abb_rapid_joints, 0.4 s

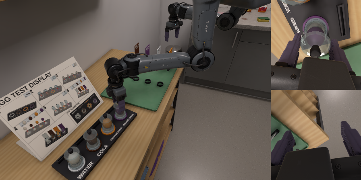R joints 17 -3 -11 80 -1 -97 12, 523 -148 152, 0 0 -100, 0 -100 0, 94. L joints -7 -9 56 105 17 -93 10, 189 531 101, 0 1 -100, 99 -10 0, 57. Torso joints 667. Base. Camera -367 797 680, 65 -43 -63, -58 -81 -4
T_ROB_R: MoveAbsJ [16.9,-3.5,-10.8,80.1,-1.0,-97.4,12.3], vmax, fine, tool0;
T_ROB_R: g_MoveTo 94.0;
T_ROB_L: MoveAbsJ [-7.5,-9.4,56.5,104.8,16.7,-92.7,10.4], vmax, fine, tool0;
T_ROB_L: g_MoveTo 56.8;
Set_torso [667.4];
Set_base [0.0,0.0,0.0];

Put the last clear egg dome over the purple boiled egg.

T_ROB_L: MoveAbsJ [-7.0,-9.2,57.0,104.3,16.6,-93.0,10.1], vmax, fine, tool0;
T_ROB_L: g_MoveTo 67.8;
Set_base [-0.2,0.1,0.0];
